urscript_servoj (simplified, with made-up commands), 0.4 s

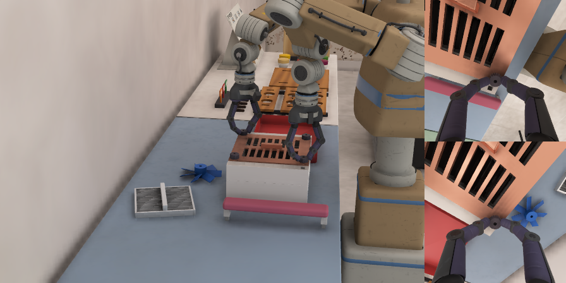R joints 100 0 -113 71 -71 16 129, 437 -96 922, 0 0 -100, 84 55 0, 16, tips 0 -17 145, 0 16 145. L joints 115 -3 -121 124 -51 3 -124, 252 90 922, 0 0 -100, -91 -41 0, 17, tips 0 17 145, 0 -16 145. Torso joints 534. Base. Camera 219 1773 1576, 16 -93 -35, -99 -17 0
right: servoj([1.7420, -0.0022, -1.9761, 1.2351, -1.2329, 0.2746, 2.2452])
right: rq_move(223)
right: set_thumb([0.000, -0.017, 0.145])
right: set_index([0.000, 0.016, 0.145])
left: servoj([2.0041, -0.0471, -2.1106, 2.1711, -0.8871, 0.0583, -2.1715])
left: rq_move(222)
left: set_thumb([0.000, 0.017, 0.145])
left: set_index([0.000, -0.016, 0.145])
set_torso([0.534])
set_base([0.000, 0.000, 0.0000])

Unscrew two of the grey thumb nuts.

right: servoj([1.8354, -0.0386, -2.1616, 1.2883, -1.0487, 0.3997, 1.4445])
right: rq_move(253)
right: set_thumb([0.000, 0.013, 0.128])
right: set_index([0.000, -0.027, 0.117])
left: servoj([1.9501, -0.0135, -2.0510, 2.1667, -0.9728, 0.0482, -1.2923])
left: rq_move(252)
left: set_thumb([0.000, -0.011, 0.129])
left: set_index([0.000, 0.024, 0.120])
set_base([0.000, 0.000, 0.0001])
